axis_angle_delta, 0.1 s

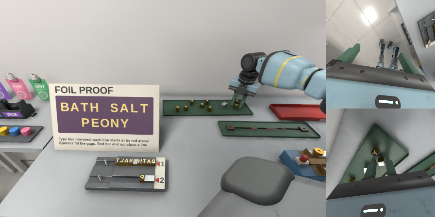R 420 -704 828, 1 1 -100, -98 -20 -2, 26. L 380 209 1106, -1 0 -100, 0 -100 0, 110. Base. Head -40 38. Camera 202 -56 1253, 60 -51 -61, -64 -76 0

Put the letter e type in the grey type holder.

right position: 0.0 0.0 0.0; gripper: 0.0
base: 0.0 0.0 0.0
head: 0.1 0.0
